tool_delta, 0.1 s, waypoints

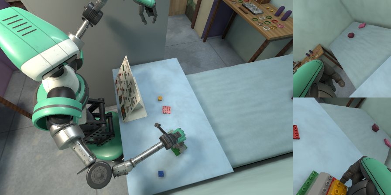R 161 888 252, 1 100 3, 82 -2 57, 15, tips 15 25 124, 15 65 125, 6 45 63, -10 43 56, -22 41 51. L 5 395 717, 11 99 2, -99 11 -4, 14, tips 15 -27 124, 15 -67 125, 7 -43 74, -10 -40 66, -21 -39 60. Base. Camera 1697, -2 85 53, 100 3 0

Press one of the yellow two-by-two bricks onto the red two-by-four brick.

R500500496501500501485t503522494i504478492m500500500r500500500l500500500 L500500501500500500499t500500500i500500500m500500500r500500499l500500500 B500500500
